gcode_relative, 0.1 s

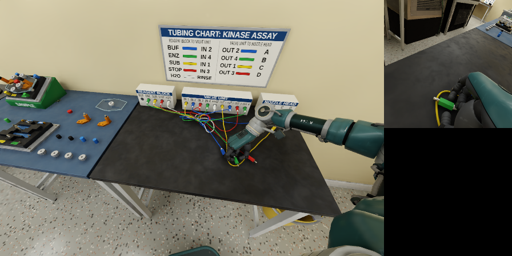R 402 -266 -1, -30 4 -95, 5 100 3, 10, tips 17 29 106, 18 65 108, 7 43 74, -10 40 66, -21 39 60. Base. Head -12 46. Camera 131 -21 527, 68 -14 -72, -20 -98 0

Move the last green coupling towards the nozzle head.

G91 G1 X-0.1 Y0.3 Z-1.4 A-1.6 B-0.1 C0.0 S10.4
